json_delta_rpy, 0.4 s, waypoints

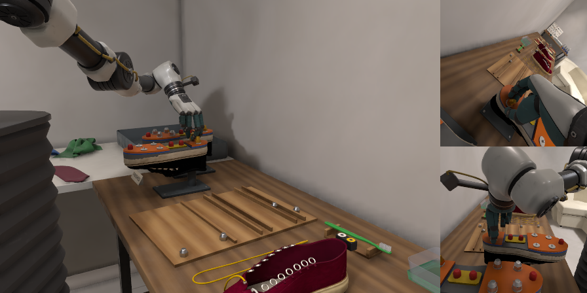R 551 -367 171, 0 -1 -100, -67 -74 1, 21, tips 17 27 124, 24 65 125, 6 61 124, -10 41 65, -22 39 57. Base. Camera -603 -577 418, 97 10 -24, 10 -99 -1

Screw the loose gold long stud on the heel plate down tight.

{"arm": {"position": {"x": -1.0, "y": -2.0, "z": 4.5}, "rotation": {"roll": 0.3, "pitch": 0.0, "yaw": 0.3}, "grip": 0.25, "thumb": {"thumb_x": -1.5, "thumb_y": 1.9, "thumb_z": -0.1}, "index": {"index_x": 0.1, "index_y": -0.2, "index_z": 0.0}, "middle": {"middle_x": 1.1, "middle_y": 9.6, "middle_z": 2.5}, "ring": {"ring_x": 0.0, "ring_y": 0.1, "ring_z": 0.2}, "little": {"little_x": -0.1, "little_y": 0.0, "little_z": 2.4}}, "base": {"forward": -0.2, "left": -0.1, "turn_left": 0.0}}
